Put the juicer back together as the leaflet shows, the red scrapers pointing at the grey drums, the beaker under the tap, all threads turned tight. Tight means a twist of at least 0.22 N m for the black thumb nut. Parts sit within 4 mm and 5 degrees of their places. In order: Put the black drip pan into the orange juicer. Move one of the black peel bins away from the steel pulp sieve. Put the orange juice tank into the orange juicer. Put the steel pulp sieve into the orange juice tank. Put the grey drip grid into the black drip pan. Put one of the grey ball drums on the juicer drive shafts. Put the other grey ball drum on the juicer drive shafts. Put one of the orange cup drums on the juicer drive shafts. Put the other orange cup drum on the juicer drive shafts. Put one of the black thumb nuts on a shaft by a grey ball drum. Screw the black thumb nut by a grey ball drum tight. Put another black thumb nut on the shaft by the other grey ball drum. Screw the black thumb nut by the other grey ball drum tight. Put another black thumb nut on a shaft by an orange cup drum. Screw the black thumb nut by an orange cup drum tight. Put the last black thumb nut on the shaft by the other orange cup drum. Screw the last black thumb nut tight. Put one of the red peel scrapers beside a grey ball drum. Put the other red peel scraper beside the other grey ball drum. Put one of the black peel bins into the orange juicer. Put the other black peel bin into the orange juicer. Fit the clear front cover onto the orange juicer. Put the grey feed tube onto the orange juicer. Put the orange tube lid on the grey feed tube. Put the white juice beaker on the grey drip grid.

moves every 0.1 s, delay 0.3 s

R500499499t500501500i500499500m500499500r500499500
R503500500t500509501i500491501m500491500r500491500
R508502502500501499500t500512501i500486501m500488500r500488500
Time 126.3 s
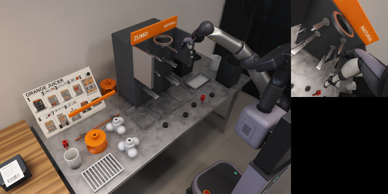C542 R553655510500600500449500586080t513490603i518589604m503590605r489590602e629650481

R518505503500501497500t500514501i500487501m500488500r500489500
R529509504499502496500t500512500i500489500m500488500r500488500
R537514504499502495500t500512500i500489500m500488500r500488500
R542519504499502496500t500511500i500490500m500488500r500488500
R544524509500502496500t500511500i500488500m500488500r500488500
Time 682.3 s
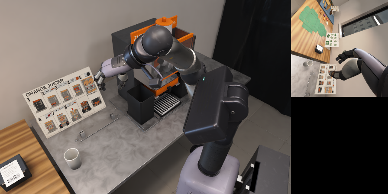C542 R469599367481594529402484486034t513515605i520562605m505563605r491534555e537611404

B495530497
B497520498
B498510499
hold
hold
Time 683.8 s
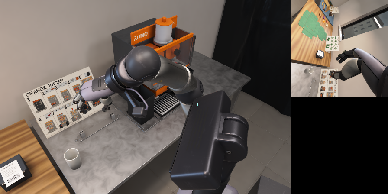C542 R462598348480594528402483489039t513514605i520565605m505566605r491534555e529611380

R480534522480521516500
R475548525481522514500
R472556527483521512500
R471560527485520511500
R470562527486519509500
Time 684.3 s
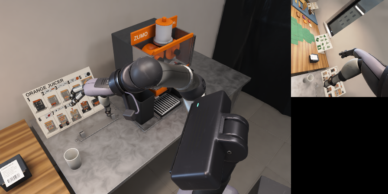C542 R457604353466593513408464518080t513490603i520589604m505590605r491534555e534615388

R470563526487519508500
R470563526488519507500e489523516
R471563525489519506500e486523514
R471563525489519506500
R471563525490519506500
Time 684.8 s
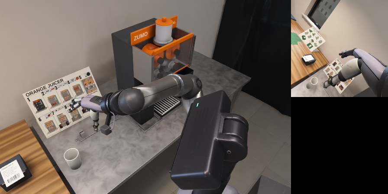C542 R445628365456590505424459551080t513489603i520589604m505590605r491534555e535624399

R471563525490519506500
R471563525491520506500
R472564525491520507500e473526503
R473564526490521507500e471528501
R473564526490522508500e470531500
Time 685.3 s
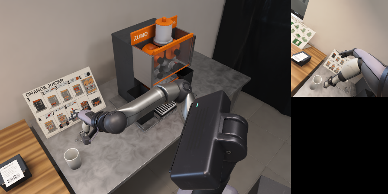C542 R433654376450586505444463574080t513489603i520589604m505590605r491534555e528633404

R474565525490523509500e469532497
R475566524490524509500e468535494
R477566522490524510500e468538492
R479567521489525511500
R482569520488525513500
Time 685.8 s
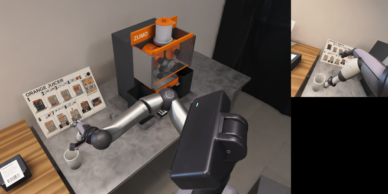C542 R421680387443582509473471592080t513489603i520589604m505590605r491534555e516644404

R485570518488525514500
R488569516488524514500
R490566513488522514500
R494554509490518512500
R497539506493513509500
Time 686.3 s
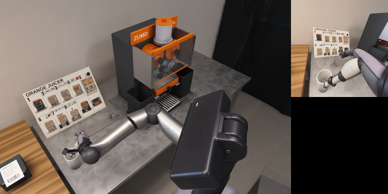C542 R413708396435574518511486598080t513489603i520589604m505590605r491534555e504660400

R499522502
R500510500
hold
hold
hold
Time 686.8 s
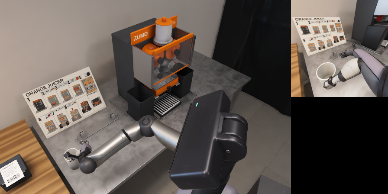C542 R410726400429567524532500595080t513489603i520589604m505590605r491534555e498674395

hold
hold
hold
R501498500
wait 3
R497505501
R492513503
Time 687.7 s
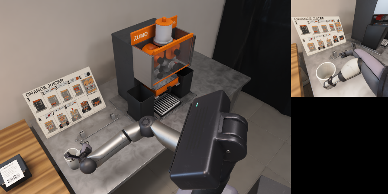C542 R410727400429567524532500595080t513489603i520589604m505590605r491534555e498674395

R484525505
R478533507
R478534507
R482528506
R487519504
R492512502
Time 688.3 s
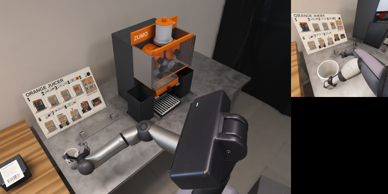C542 R406733402430567524532500595080t513489603i520589604m505590605r491534555e495679391

hold
hold
R500500500
Rt500509501i500496501m500496500
Rt500510501i500495501m500495500
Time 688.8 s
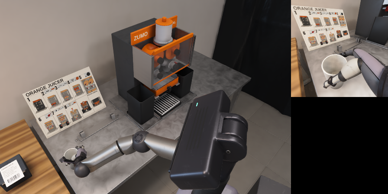C542 R401742404430567524532500595080t513489603i520589604m505590605r491534555e492685383

Ri500494501m500495500
Rt500506500i500495500m500495500
Ri500496500m500495500
Rt500501501i500502500m500495500
Ri500502500m500495500
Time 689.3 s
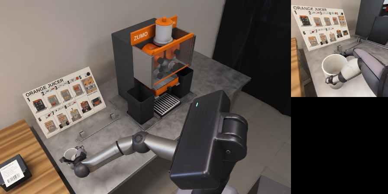C542 R400742404429567524532500595073t513498604i520584606m505585605r491534555e492685383

Rt500504500i500499500m500499500
Rt500511500i499495500m500498500
Rt500516500i499493501m500496500r500500497
Rt501517500i500492501m500492500
R500494499
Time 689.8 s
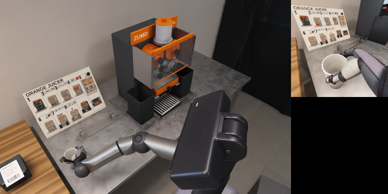C542 R401742404429567524532500595070t513499605i520583605m505580605r491534555e492685383

R500489499i500492501r500500498
R501480499m500492500r500500498e503492509
R501473499r500500498
R501474499
R500479499t501517500r500501498
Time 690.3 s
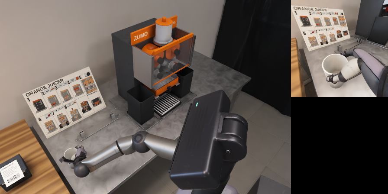C542 R400741404429567524532500595066t513502604i520581605m505580605r491534552e492685383

R501487499
hold
Rr500501498
hold
hold
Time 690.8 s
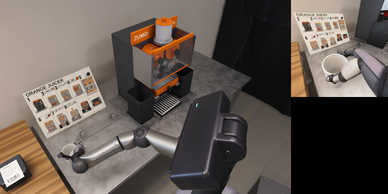C542 R400733404429567524532500595066t513502605i520581605m505580605r491535549e493681387

R507498505499501500500
R517498512499501499500
R532498523498503499500
R546499531497504498500
R556499535496505498500
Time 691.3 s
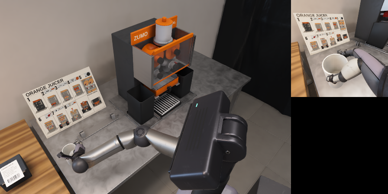C542 R401732404430567524532500595066t513502605i520581605m505580605r491536547e493680387

R561499536497506498500
R563500535497506498500e548493539
R564501533498507498500e552495535
R565501532498507498500
R566501531498507498500
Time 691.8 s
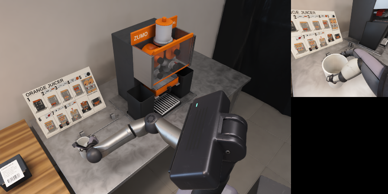C542 R418732416432569525537503593066t513502605i520581605m505580605r491536547e506676402

R566500530498507498500
R566500530499507498500
R566498530499507498500
R566498530500507499500
R566497530500507499500e563499506
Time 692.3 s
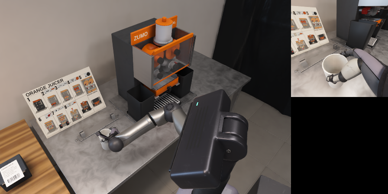C542 R445733430436572529546505589066t513502605i520581605m505580605r491536547e528673415

R565497530500507499500e564500502
R564496531500506499500e564503496
R564496531500507500500
R564495533501507500500
R563495534501507500500
